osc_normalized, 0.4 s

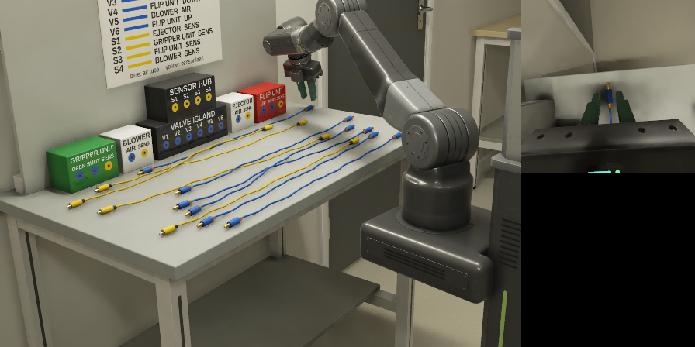R 764 -343 49, 10 -36 -93, -99 -15 -5, 25. Base. Camera -733 1213 589, 70 -63 -35, -68 -73 -4

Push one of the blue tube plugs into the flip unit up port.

[0.006, 0.001, -0.185, 0.000, 0.000, 0.000, 0.54, 0.000, 0.000, 0.000]
